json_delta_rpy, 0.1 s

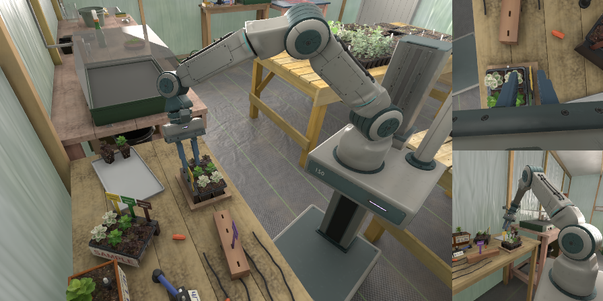R 544 -292 171, 13 43 -89, 96 -29 0, 27. Camera 861 200 682, -53 -57 -63, -74 67 1

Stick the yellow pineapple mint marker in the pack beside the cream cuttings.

{"arm": {"position": {"x": -10.8, "y": 6.9, "z": 13.4}}}
